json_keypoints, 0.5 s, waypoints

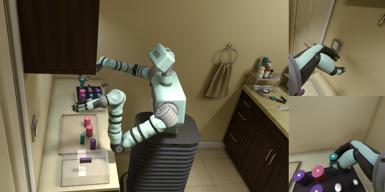R 560 -325 1006, 30 63 -71, 91 -42 1, 19, tips 12 22 105, 18 54 106, 3 53 106. L 541 266 1212, 89 -30 -33, -35 -93 -11, 31, tips 13 -17 104, 18 -61 105, 4 -61 105. Base. Camera 432 1388 2013, -16 -83 -53, -99 10 14
{"right": {"points": [523.5, -400.5, 1091.3, 541.9, -316.3, 1005.6, 577.4, -332.9, 1005.8], "thumb": [12.4, 21.8, 104.6], "index": [18.0, 54.1, 105.9], "middle": [3.0, 53.0, 105.9]}, "left": {"points": [433.8, 302.7, 1251.7, 531.8, 242.5, 1209.0, 550.0, 290.1, 1214.5], "thumb": [12.8, -17.3, 104.4], "index": [17.8, -61.2, 105.3], "middle": [3.5, -61.2, 105.1]}, "base": [0.0, 0.0, 0.000]}

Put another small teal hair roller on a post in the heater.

{"right": {"points": [523.6, -401.1, 1064.5, 547.0, -319.9, 978.4, 569.8, -330.4, 978.3], "thumb": [12.7, 30.8, 102.4], "index": [17.6, 48.3, 104.4], "middle": [3.2, 49.4, 104.7]}, "left": {"points": [433.6, 302.5, 1251.8, 531.7, 242.3, 1209.1, 549.9, 289.9, 1214.5], "thumb": [13.0, -17.1, 104.4], "index": [17.7, -61.3, 105.2], "middle": [3.5, -61.4, 105.1]}, "base": [0.1, -0.1, 0.000]}
